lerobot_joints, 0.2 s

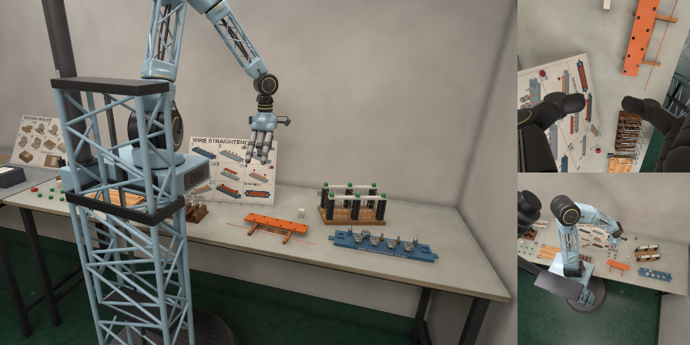R joints -18 16 -52 136 22 36 121, 431 -215 263, 0 -1 -100, -99 -13 0, 48, tips 0 -37 157, 30 125 157, 0 35 160, -30 123 159. Torso joints 575. Base. Camera -694 -687 653, 85 38 -36, 41 -91 2
{"j1.pos": -17.7, "j2.pos": 16.4, "j3.pos": -52.4, "j4.pos": 135.5, "j5.pos": 21.6, "j6.pos": 35.8, "j7.pos": 121.0, "grip.pos": 31, "thumb_x.pos": 0.0, "thumb_y.pos": -36.6, "thumb_z.pos": 157.3, "index_x.pos": 30.3, "index_y.pos": 124.7, "index_z.pos": 156.6, "middle_x.pos": 0.0, "middle_y.pos": 34.6, "middle_z.pos": 159.9, "ring_x.pos": -30.3, "ring_y.pos": 122.8, "ring_z.pos": 158.7, "t1.pos": 575.3, "forward.pos": 0.0, "left.pos": 0.0, "turn_left.pos": 0.0}

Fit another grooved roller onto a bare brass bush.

{"j1.pos": -25.8, "j2.pos": 14.1, "j3.pos": -53.0, "j4.pos": 137.9, "j5.pos": 19.2, "j6.pos": 34.6, "j7.pos": 129.5, "grip.pos": 32, "thumb_x.pos": 0.0, "thumb_y.pos": -36.5, "thumb_z.pos": 157.4, "index_x.pos": 30.3, "index_y.pos": 124.1, "index_z.pos": 157.2, "middle_x.pos": 0.0, "middle_y.pos": 34.7, "middle_z.pos": 159.8, "ring_x.pos": -30.3, "ring_y.pos": 125.3, "ring_z.pos": 156.3, "t1.pos": 575.3, "forward.pos": 0.0, "left.pos": 0.0, "turn_left.pos": 0.0}
